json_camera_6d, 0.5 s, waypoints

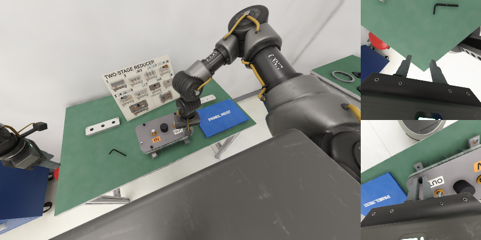R 30 57 626, 0 57 82, -97 19 -13, 11. L -496 160 465, 1 57 82, 81 48 -33, 48. Base. Camera 666, 0 -57 -82
{"right": {"position": [0.030, 0.057, 0.626], "rotation": [0.228, 0.801, -0.553, -0.974, 0.188, -0.130], "gripper": 0.011}, "left": {"position": [-0.496, 0.160, 0.465], "rotation": [0.581, -0.672, 0.460, 0.814, 0.475, -0.334], "gripper": 0.048}, "base": [0.000, 0.000, 0.000]}

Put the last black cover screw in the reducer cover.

{"right": {"position": [0.029, 0.062, 0.633], "rotation": [0.228, 0.802, -0.552, -0.974, 0.187, -0.131], "gripper": 0.000}, "left": {"position": [-0.497, 0.160, 0.465], "rotation": [0.581, -0.671, 0.461, 0.814, 0.476, -0.333], "gripper": 0.048}, "base": [0.000, 0.000, 0.000]}
